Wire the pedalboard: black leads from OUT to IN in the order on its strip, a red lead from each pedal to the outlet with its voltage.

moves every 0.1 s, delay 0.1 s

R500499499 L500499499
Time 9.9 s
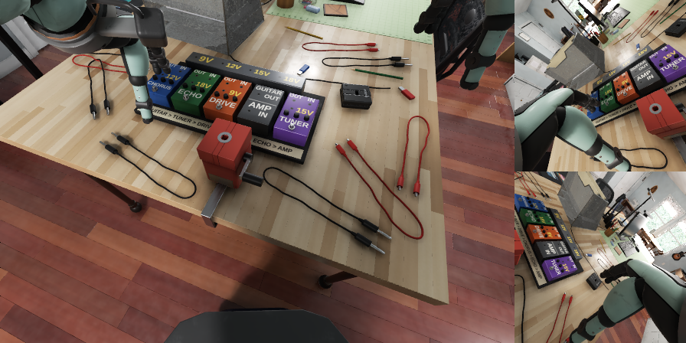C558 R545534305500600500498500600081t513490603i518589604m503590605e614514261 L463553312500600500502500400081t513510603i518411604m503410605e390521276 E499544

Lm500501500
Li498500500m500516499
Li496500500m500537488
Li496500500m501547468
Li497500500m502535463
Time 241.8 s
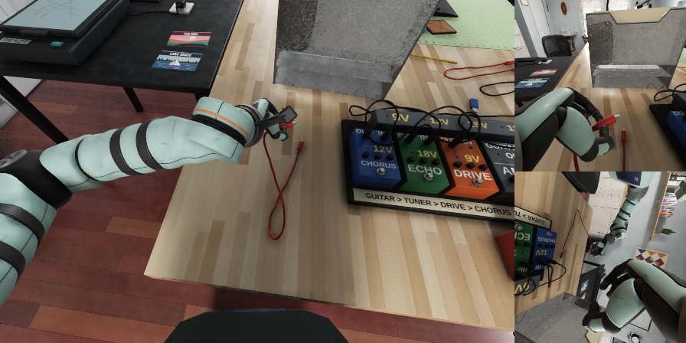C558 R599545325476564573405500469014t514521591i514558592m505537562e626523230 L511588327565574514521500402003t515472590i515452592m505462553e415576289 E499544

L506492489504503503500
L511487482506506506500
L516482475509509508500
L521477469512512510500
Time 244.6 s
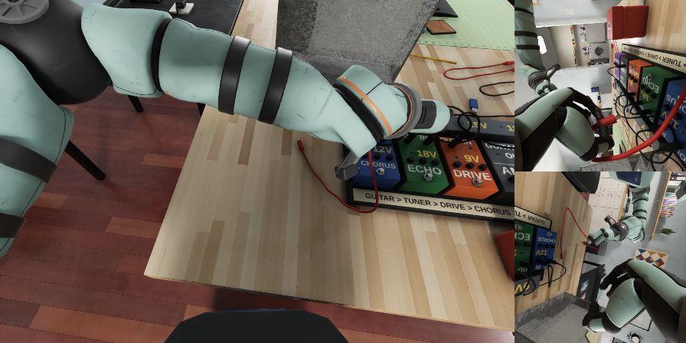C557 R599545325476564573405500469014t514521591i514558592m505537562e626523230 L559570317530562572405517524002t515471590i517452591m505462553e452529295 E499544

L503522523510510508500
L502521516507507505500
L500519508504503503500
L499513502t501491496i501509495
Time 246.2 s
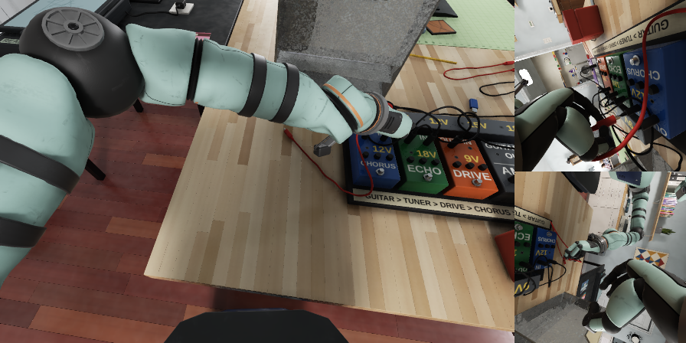C557 R599545325476564573405500469014t514521591i514558592m505537562e626523230 L561585330534554577409499541002t514472590i515452592m505462553e457534295 E499544

hold
hold
hold
L497502498
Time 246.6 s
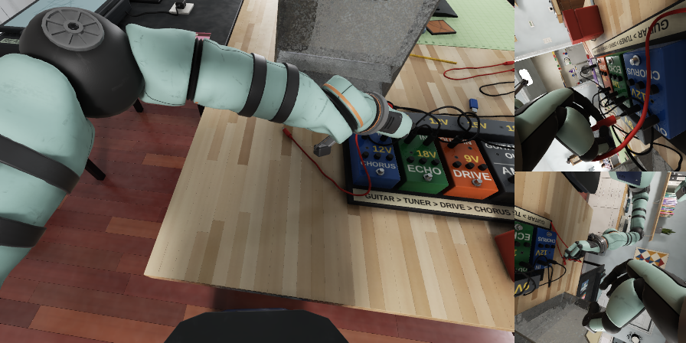C557 R599545325476564573405500469014t514521591i514558592m505537562e626523230 L561585330534554577409499541002t514472590i515452592m505462553e457534295 E499544

L495506497499500499500
L493511496498500498500
L492514495498500498500
L494515496
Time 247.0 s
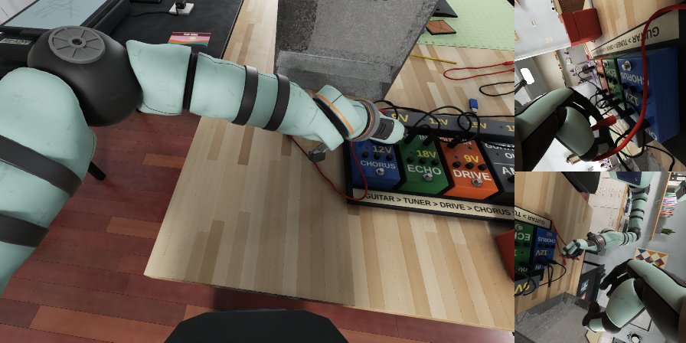C557 R599545325476564573405500469014t514521591i514558592m505537562e626523230 L559589329535555576409502541002t514472590i515452592m505462553e455538296 E499544

L497514497499501499500
L499509498
L499505499
L499502499
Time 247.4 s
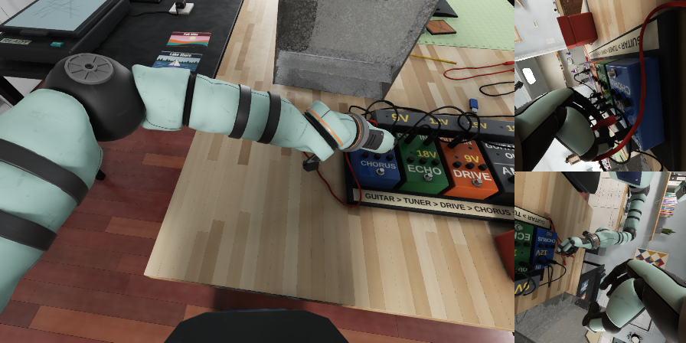C557 R599545325476564573405500469014t514521591i514558592m505537562e626523230 L558595328536556575409503541002t514472590i515452592m505462553e453545297 E499544

hold
hold
L499501499500500501500
L501504500501500502500
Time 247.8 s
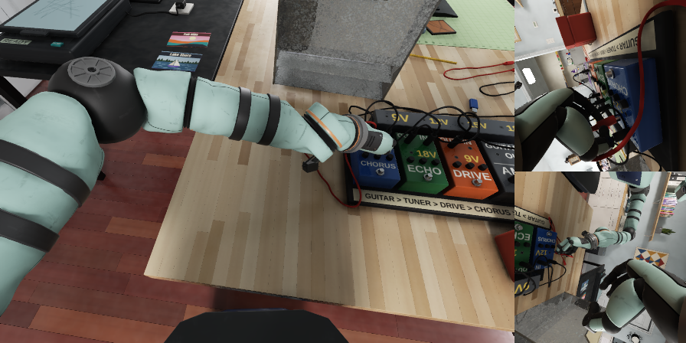C557 R599545325476564573405500469014t514521591i514558592m505537562e626523230 L558596328536556575409502541002t514472590i515452592m505462553e453546297 E499544

L502504501
L502502501
L503502501
L503502501
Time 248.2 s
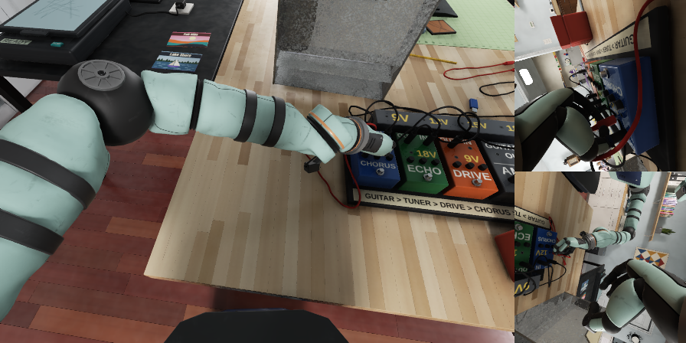C557 R599545325476564573405500469014t514521591i514558592m505537562e626523230 L559598329535556575409501541002t514472590i515452592m505462553e455546296 E499544

L501502500
L499502499
L498502498
L498503498t501494498
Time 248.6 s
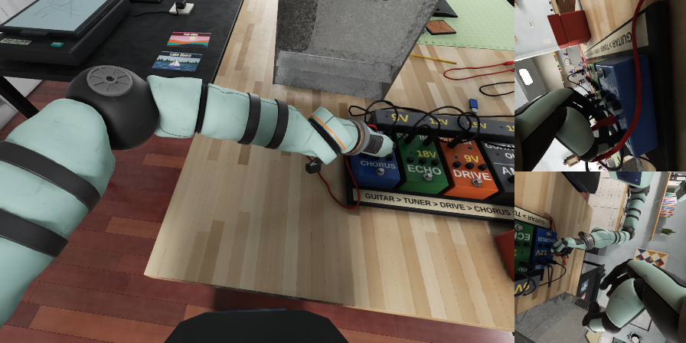C557 R599545325476564573405500469014t514521591i514558592m505537562e626523230 L560599330535556575409501541002t514472590i515452592m505462553e456548296 E499544

Lt501493497i501508496
Lt502492497i502509496
Lt502491496i502510495
Lt502490495i502510494
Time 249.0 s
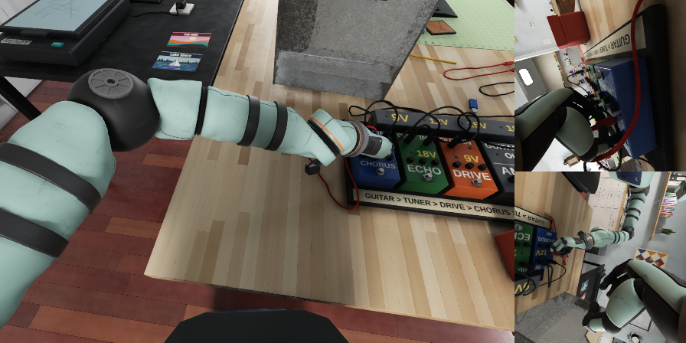C557 R599545325476564573405500469014t514521591i514558592m505537562e626523231 L560600330535556575409501541002t514472590i516452592m505462553e456548296 E499544

Lt502489495i502511493
L498500500t502485492i503515490
L498502501t504478486i505521483m500500501
L497504501t505475483i506524480
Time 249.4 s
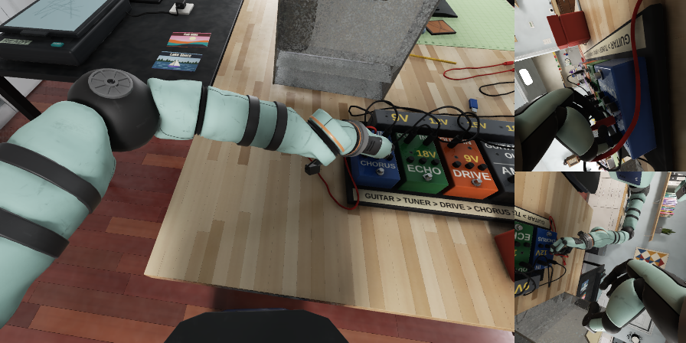C557 R599545325476564573405500469014t514521591i514558592m505537562e626523231 L560600330535556575409501541001t514471589i515452592m505462553e456548296 E499544

L495506501
L493507500m500500499
L493507500t505476483i507525478
L493507500i507527477
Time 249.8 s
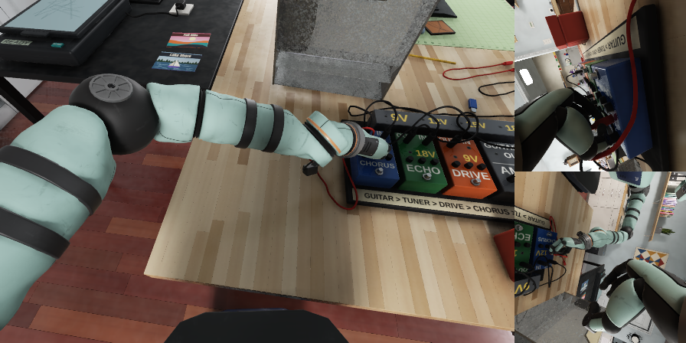C557 R599545325476564573405500469014t514521591i514558592m505537562e625523231 L559601330535555575409502541000t513468589i515450593m505462553e454550297 E499544

hold
L496507501
L497507502
L499507503
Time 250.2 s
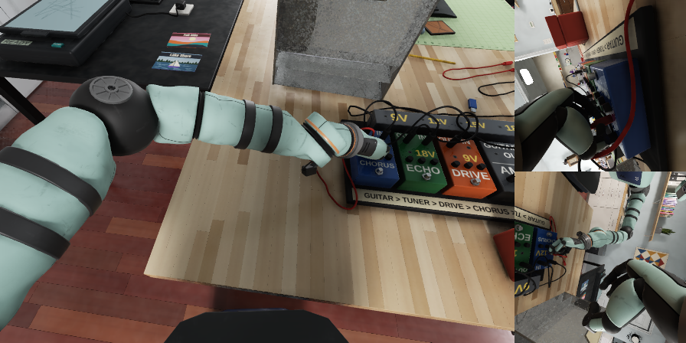C557 R599545325476564573405500469014t514521591i514558592m505537562e626523232 L559602331535555575409502541000t512467589i515449593m505462552e455551297 E499544

L499507504
hold
L497507502
L495507501
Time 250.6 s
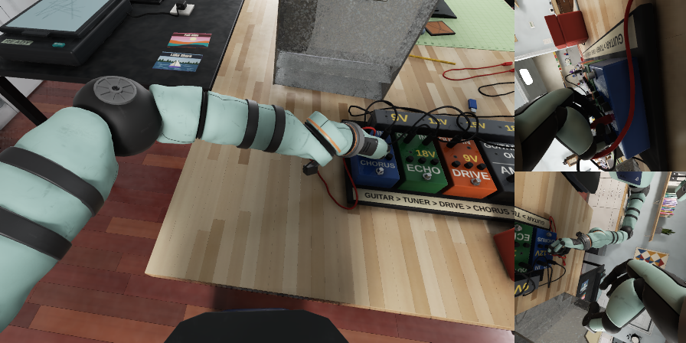C557 R599545326476564573405500469014t514521591i514558592m505537562e626523232 L560602331535556575409502541000t512467589i515449593m505462552e456551297 E499544

hold
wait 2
L496508501
L496510501
hold
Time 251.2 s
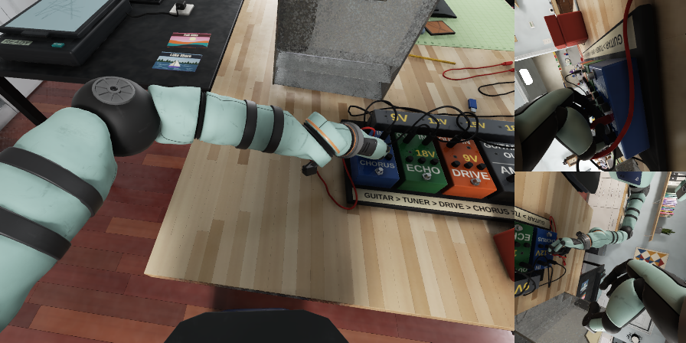C557 R599545325476564573405500469014t514521591i514558592m505537562e626523232 L559603331535555575409502541000t511466588i515449593m505462552e455552297 E499544

hold
hold
L498505500
L500503498
L500501498
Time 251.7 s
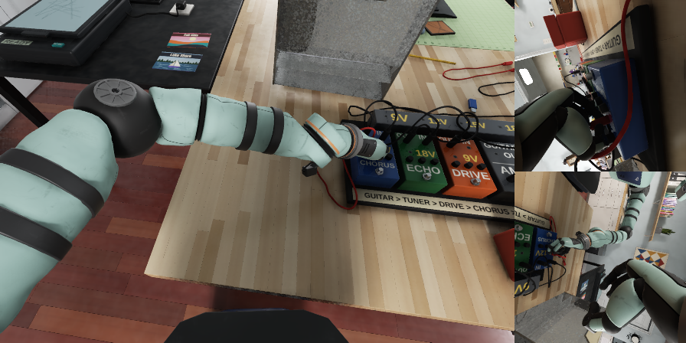C557 R599545325476564573405500469014t514521591i514558592m505537562e626523232 L559603331535556575409502541000t511467588i515449593m505462552e455552297 E499544

L500499498
L500498498
L499498498
hold
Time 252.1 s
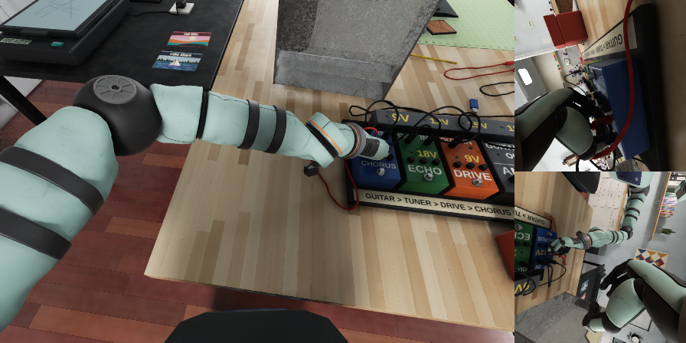C557 R599545325476564573405500469014t514521591i514558592m505537562e626523231 L560602330535556575409501541000t513467589i515450593m505462552e456550296 E499544

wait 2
Lt505480485i506525479m500500501
Lt503490495i503515490m500501504
Lt502504500i500500497m500502507
Lt502510502i499493498m500500505
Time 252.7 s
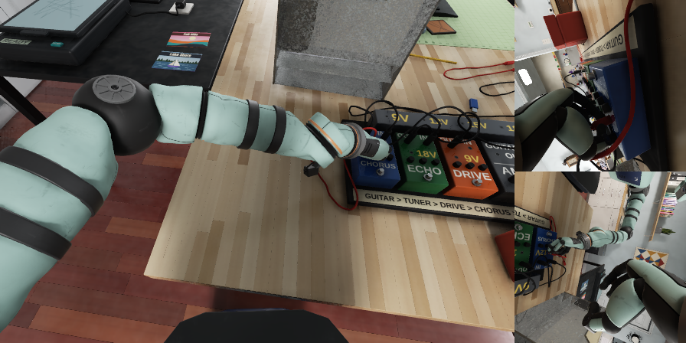C557 R599545325476564573405500469014t514521591i514558592m505537562e626523230 L560602330535556575409501541000t513468589i515450593m505463555e456550296 E499544

L499499499t502511502i499493498m500500505
Li499493499m500500502
Lt500503500i499498500m500500502
Li500500501m500500502
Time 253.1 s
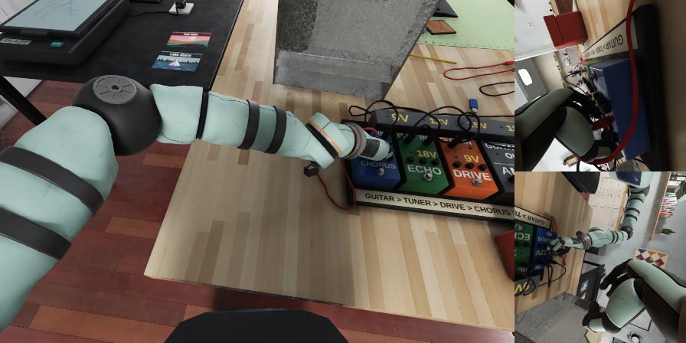C557 R599545325476564573405500469014t514521591i514558592m505537562e626523230 L560602330535556575409501541013t515479591i514443591m505464560e456550296 E499544

L498497498m500500503
L497495496
L497491493i500501500
L495485491
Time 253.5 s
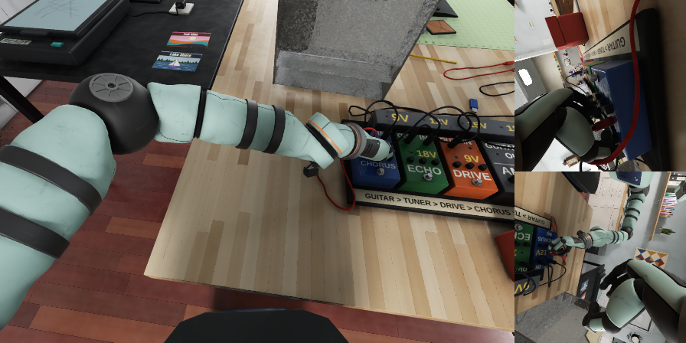C557 R599545325476564573405500469014t514521591i514558592m505537562e626523230 L559600328535556575409501541013t514479591i514443592m505464563e455549296 E499544

L495477491t500499500m500500499
L496470492
L496465493
L496463491
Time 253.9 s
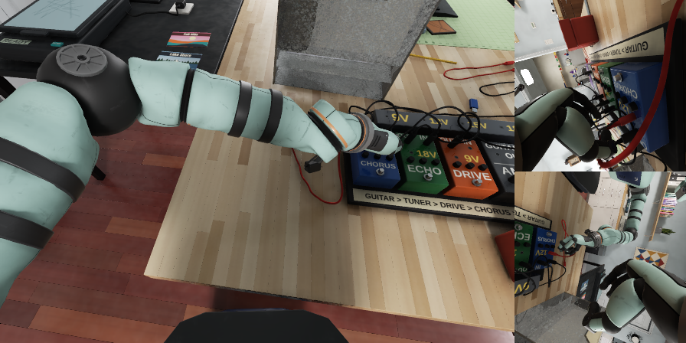C557 R599545325476564573405500469014t514521591i514558592m505537562e626523230 L558590325535555575409501541011t514478591i514444592m505464562e453542297 E499544

L494465487
L491470482e494471496
L491477481e494476496
L493484485e495488498
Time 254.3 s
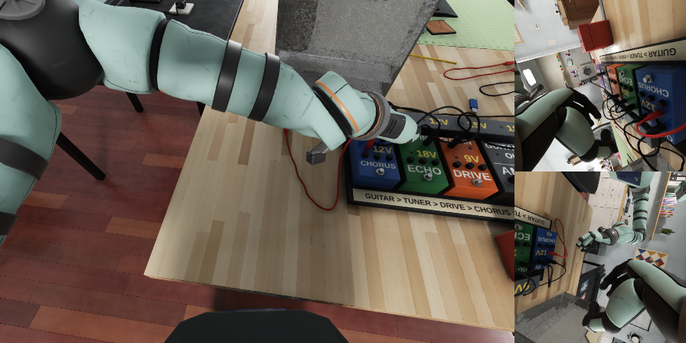C557 R599545325476564573405500469014t514521591i514558592m505537562e626523230 L555577320535555576409501541011t514477591i514444592m505464562e450529296 E499544

L496491491
L498496496
hold
hold
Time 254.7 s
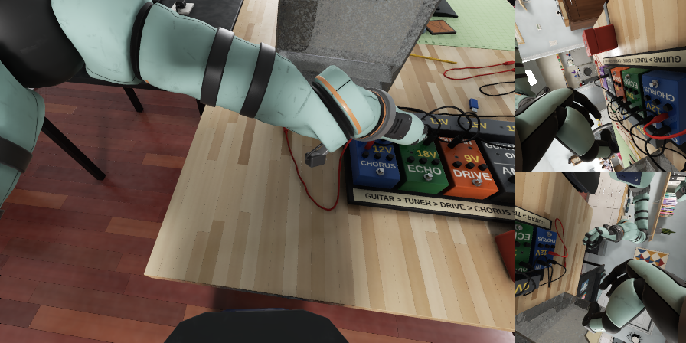C557 R599545325476564573405500469014t514521591i514558592m505537562e626523230 L554574316535556575409501541011t514477591i514444592m505464562e448525295 E499544

hold
R494499499502499499500t499501499i500498499 L493497498499501499500
R489501500504497497500t500506498i501494498m500500499 L486494498498502497500
R482503501507495494500t500501499i500498499m500499500 L476490498497504494500
R474505502510493491500t500500501i500501501 L466487498495506492500
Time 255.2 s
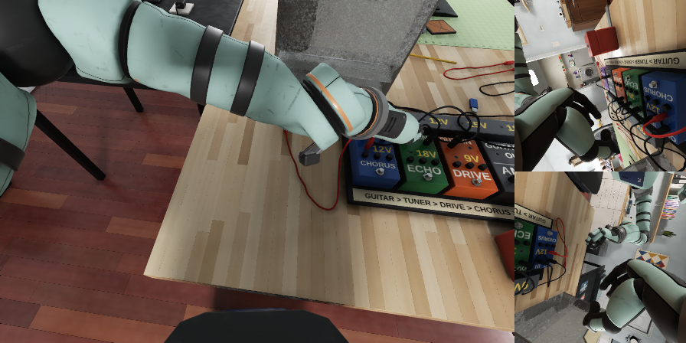C557 R596546325476562575406504466009t514524589i515554590m505537562e625523230 L550572316538556573410505543011t514477591i514444592m505464562e440526296 E499544

R468507503512491488500m500500501 L457484497494508490500
R464509504512490485500t500499501 L450483497493510489500
R464511504511489483500 L448483497493509490500
R465512504511489481500 L448483496494508490500
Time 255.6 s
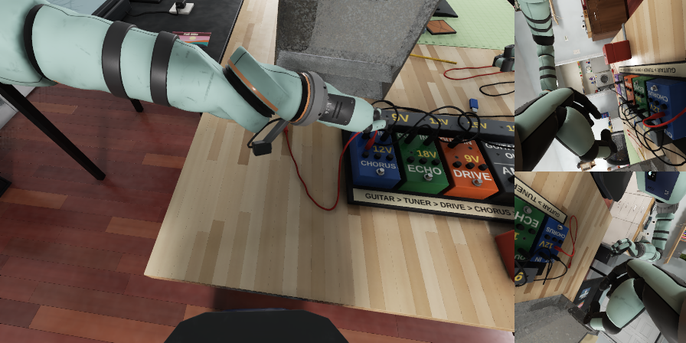C557 R584549327476554581413525457011t514523591i515556592m505537562e626523232 L534566315553556564417520552011t514477591i514444592m505464562e421528295 E499544

R467512504509489479500 L448484496495508491500
R468512503507489478500e495501526 L448485496495507493500
R470513503506489478500e493500529 L447486496496506494500
R472513503505489479500e491500531 L446487496496505494500
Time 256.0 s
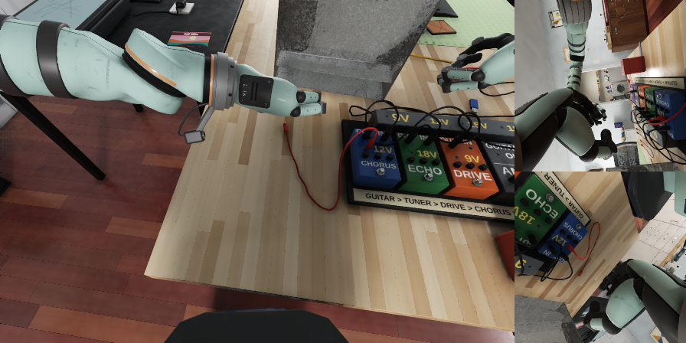C558 R568556330478550584438559449011t514522591i515556592m505537563e624523244 L509559313568552552427536559011t514477591i514444592m505464562e394523281 E499544

R473513503504489479500 L445487496497504495500
R474513503503489478500 L444488496498503497500
R476514503502489478500 L444489495498502498500
R477514502502489478500 L444490495
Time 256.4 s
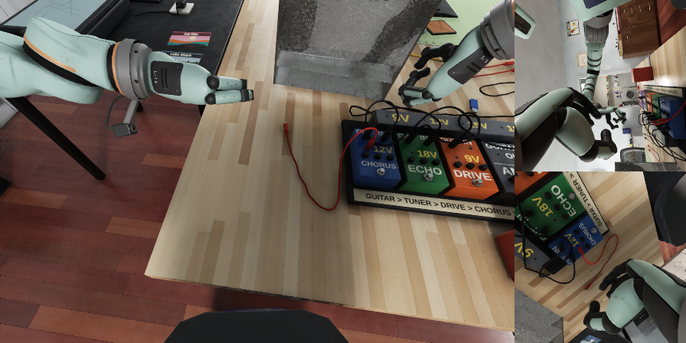C557 R557563332481552583470578444011t514522591i515556592m505537563e619523258 L485554312573549547433543561011t514477591i514444592m505464562e380520264 E499544

R478514502502488479500 L444491495500500501500
R478513503501488479500 L444493495501499502500
R479514503500488478500 L445494495502498504500
R480514502500488478500e468490530 L445494495503497505500
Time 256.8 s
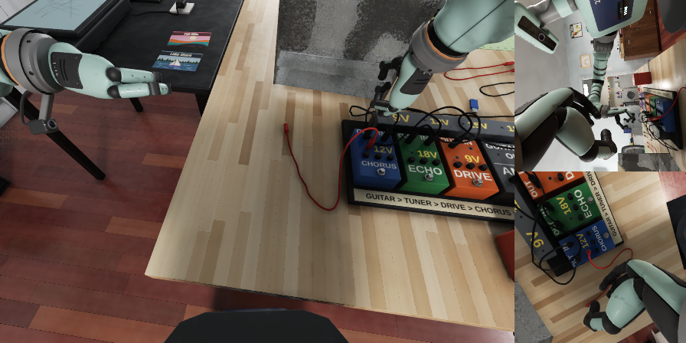C557 R548570334483557581508582444011t514522591i515556592m505537563e608522273 L461551310572550548432541560011t514477591i514444592m505464562e370521246 E499544

R480514502500487479500 L445496495503496506500
R481514502500486479500 L445497494504494507500
R482515502500486479500 L446498494505493509500
R482514502500486479500 L446499495505492510500
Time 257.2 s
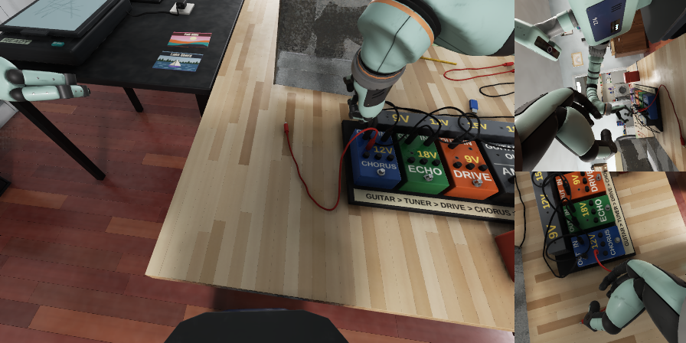C557 R540576335486561578541575448011t514522591i515556592m505537563e597518281 L440550308565552555425533557011t514477591i514444592m505464562e367523233 E499544

R483514502499486480500 L447500495506491511500
R484514502499486480500 L448501494507491512500e498510472
R484515501499486480500 L454501494507491512500
R484515501498485481500 L463501496506492511500
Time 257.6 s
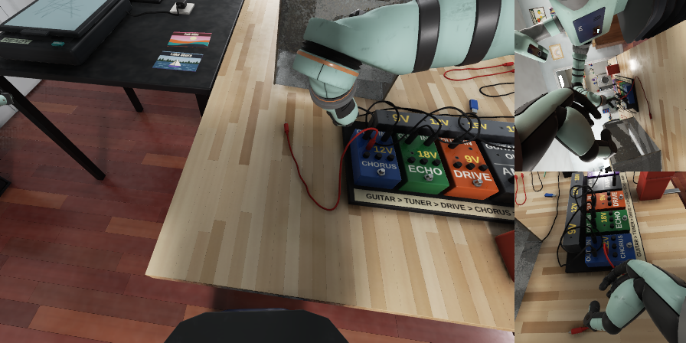C557 R532583337490566574572556460011t514522591i515556592m505537563e581516290 L416551307549556567414515549011t514477591i514444592m505464562e365527219 E499544

R485514502498485481500 L475500497504494508500
R485515502499485481500 L485500498502496505500
R485515502498484481500 L493499499
R486515502498484481500 L499498499501499501500
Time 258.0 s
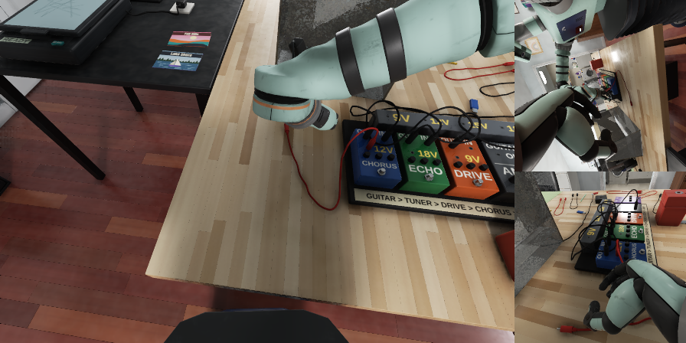C557 R524591338494571570595526481011t514522591i515556592m505537563e559516295 L402552306535556575409501541011t514477591i514444592m505464562e366528212 E499544

R488517501498486484500
R490519500499489488500
R494519500499492492500
R497517499499495495500
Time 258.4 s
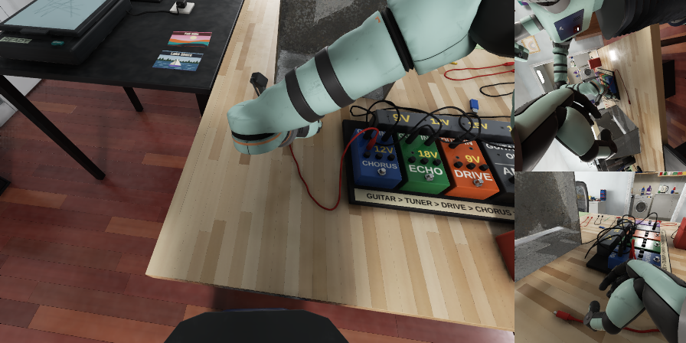C557 R519599339498574567600505498011t514522591i515556592m505537563e549519296 L402552306534555576409501541011t514477591i514444592m505464562e366528211 E499544

R499512499
R500507499500499499500
R501503499
hold
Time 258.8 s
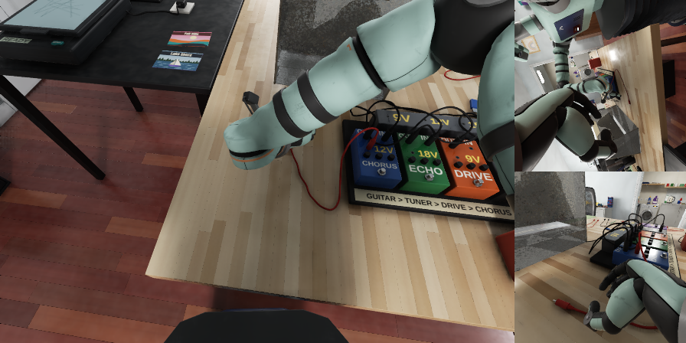C557 R518605339498575567600500503011t514522591i515556592m505537563e545523297 L402552306534556576409501541011t514477591i514444592m505464562e366528211 E499544

hold
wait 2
R502499499 L502498499
R503499499 L503499499
hold
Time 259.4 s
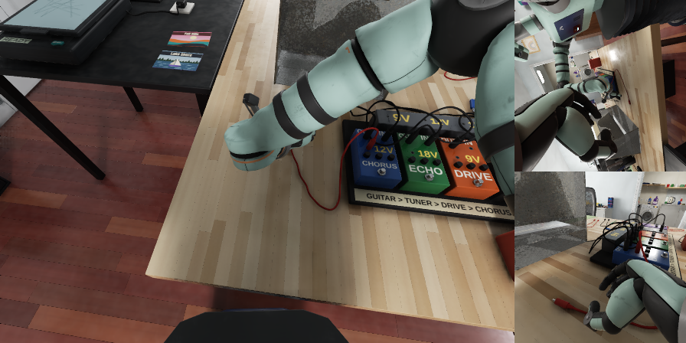C557 R519606339498575567600500503011t514522591i515556592m505537563e545523297 L403552306534555576409501541011t514477591i514444592m505464562e366528212 E499544

R502498499 L502498498
hold
hold
R501501503
R500504508
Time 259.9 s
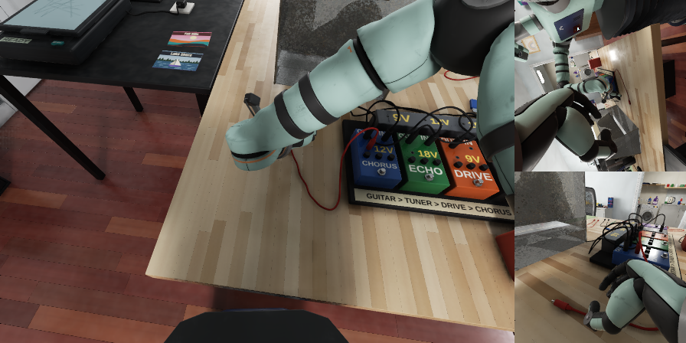C557 R519606339498575567600500503011t514522591i515556592m505537563e546523297 L403552306534555576409501541011t514477591i514444592m505464562e366528211 E499544

R500508514500501501500
R500512520
R500514523501501500500
R500514523
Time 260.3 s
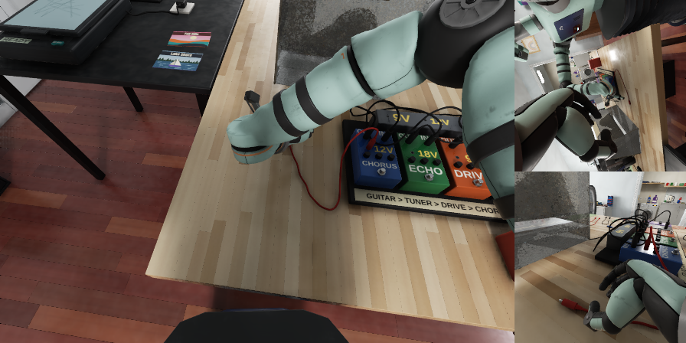C557 R519610345499575566600500502011t514522591i515556592m505537563e545528298 L403552306534555576409501541011t514477591i514444592m505464562e366528211 E499544

R500514518
R501513512
R501512507
R501510504
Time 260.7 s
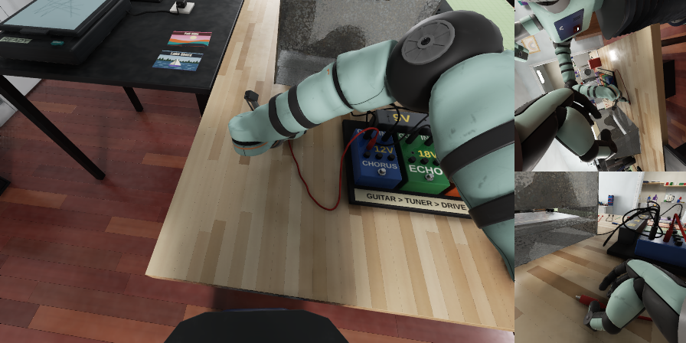C557 R518617354499574567600500501011t514522591i515556592m505537563e543536299 L403552306534556576409501541011t514477591i514444592m505464562e366528211 E499544

R501506502
R500503500
R500501499
hold
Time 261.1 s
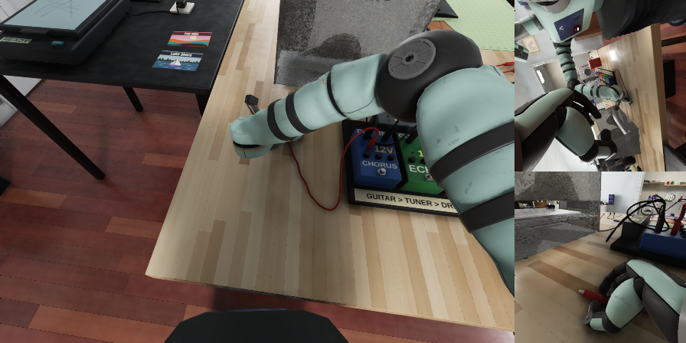C557 R518620355499574567600500501011t514523590i515556592m505537562e542540299 L403552306534555576409501541011t514477591i514444592m505464562e366528211 E499544

R501500499t500503500i500497500
Rt500505500i500495500
hold
Rt499498500i500495500
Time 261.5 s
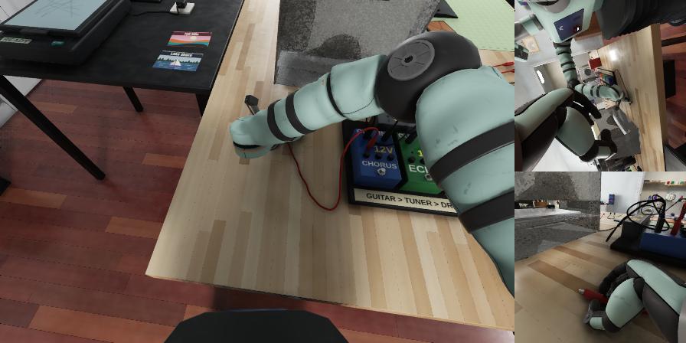C557 R518620355499574567600500501008t515524590i515554592m505537562e542540299 L403552306534555576409501541011t514477591i514444592m505464562e366528212 E499544

Ri500495500
Ri500495500
Ri501495500
Ri501495500
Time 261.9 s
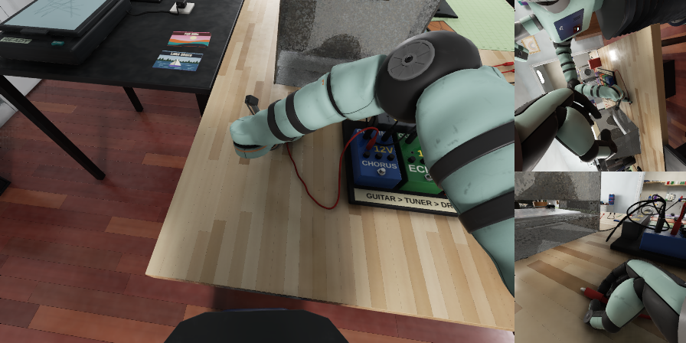C557 R518620355499574567600500501006t515524590i515549591m505537562e542540299 L403552306534555576409501541011t514477591i514444592m505464562e366528212 E499544

Ri501495500
Rt500501500i500499499
Rt500506499i500496497m500500498
Rt500510497i501493495m500500497
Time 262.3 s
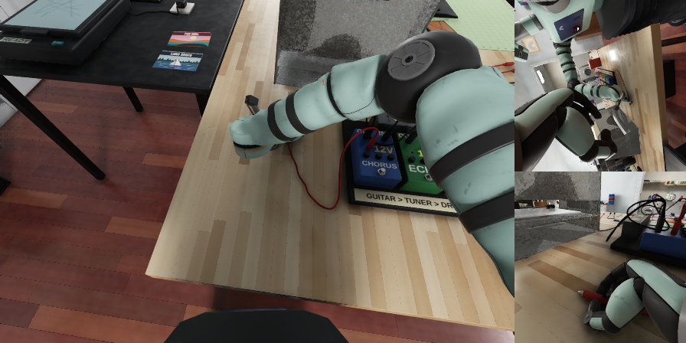C557 R518620355499574567600500501005t515523590i516545592m505537562e542540299 L403552306534555576409501541011t514477591i514444592m505464562e366528211 E499544

Rt500510496i502492495
R501497499t500511495i502490494m500500497
R501493499i502489494
R501484499t501508497i502491495m500500497
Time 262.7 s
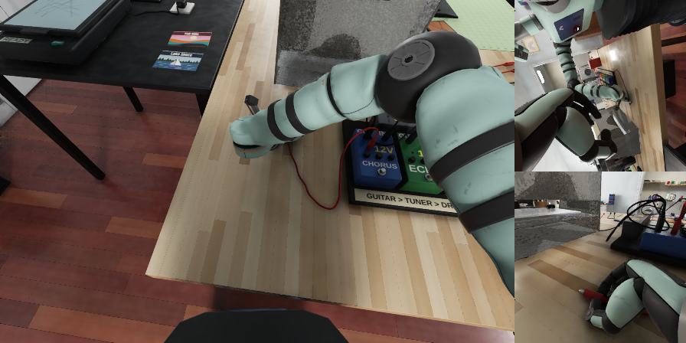C557 R518620355499574567600500501002t514526590i516545591m506537559e542539299 L403552306534555576409501541011t514477591i514444592m505464562e366528211 E499544

R501475499t501505498i501493497
R501465499t501504498i501494497m500500497
R501457499
R501452499m500500498
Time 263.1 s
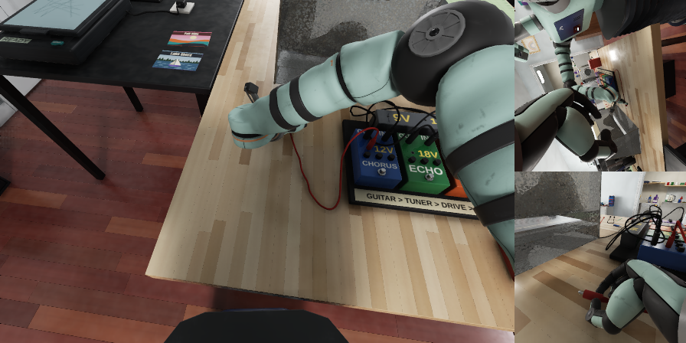C558 R518610355499574567600500501002t514526590i516545592m506537556e544532298 L403552306534555576409501541011t514477591i514444592m505464562e366528211 E499544

R501451499m500500498
R501453499t501506498i501493496
R501456499t501504499i501494497m500501498
R501466499t501504498
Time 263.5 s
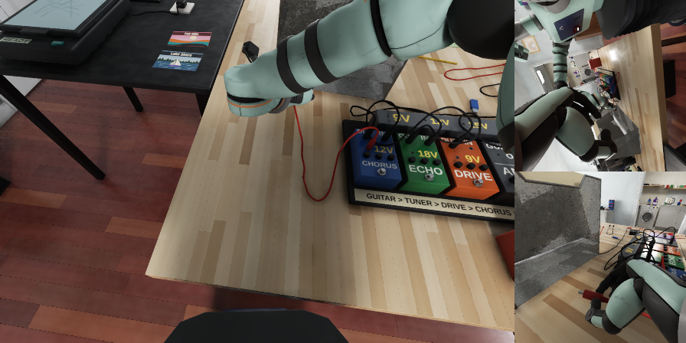C557 R518590355499574567600500501002t515526590i516545592m506537554e547517295 L403552306534555576409501541011t514477591i514444592m505464562e366528211 E499544

R501478499e502492497
R501489500
R501496500
hold
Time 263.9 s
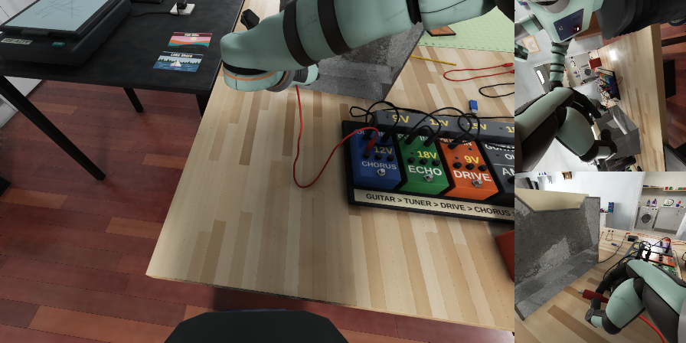C557 R518580356499574567600500501003t515526590i516545592m506538552e548511293 L403552306534555576409501541011t514477591i514444592m505464562e366528212 E499544

hold
R504496498499502502500
R507493498499504504500
R512489498498507508500
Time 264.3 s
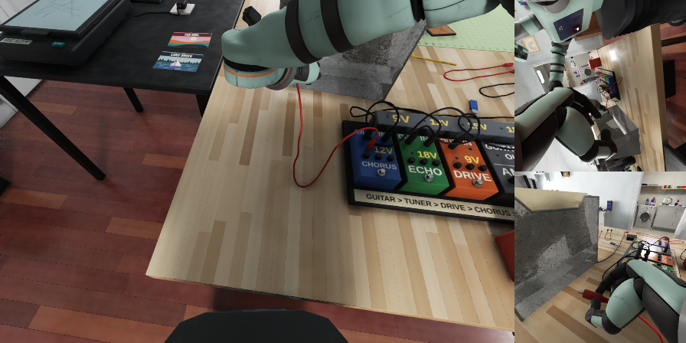C557 R519579355499575566600503498003t515526590i516545592m506538552e550511292 L403552306534555576409501541011t514477591i514444592m505464562e366528211 E499544

R517486498496511512500
R522482498495514515500
R525480498495516517500
R526481498495517518500
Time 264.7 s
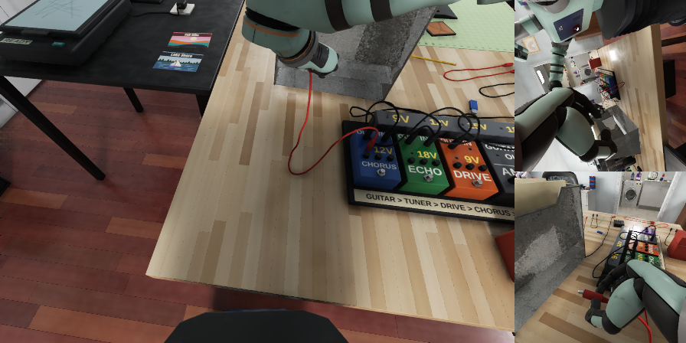C557 R526573355496578562596521481003t515526590i516545592m506538552e558509291 L403552306534555576409501541011t514477591i514444592m505464562e366528211 E499544

R526482498495517518500
R526484497494516518500
R526485497494516518500
R526487498495517518500
